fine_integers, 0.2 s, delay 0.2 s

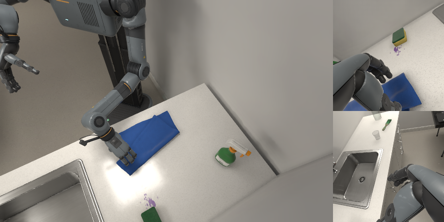R 476 -66 1264, 33 69 -65, 61 -68 -41, 96, tips 17 -13 122, 29 106 124, 6 107 125, -18 107 121. L 582 324 982, 4 10 -99, -38 -92 -10, 52, tips 17 -12 124, 27 -81 125, 6 -81 125, -16 -81 121. Camera 781 560 1890, -47 -11 -88, -28 96 3
47645,-6575,126384,-23006,-6567,-7335,9600,1684,-1269,12194,2905,10594,12350,560,10698,12462,-1797,10677,12109,58247,32448,98238,-29800,5953,-295,5248,1681,-1208,12374,2665,-8094,12483,560,-8116,12472,-1566,-8135,12124

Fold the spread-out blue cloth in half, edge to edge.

47636,-6577,126382,-23010,-6567,-7337,9600,1682,-1267,12195,2905,10593,12350,560,10697,12462,-1797,10676,12109,59535,31822,94238,-29578,6749,-446,5258,1674,-1241,12372,2661,-8139,12468,560,-8172,12447,-1612,-8162,12125
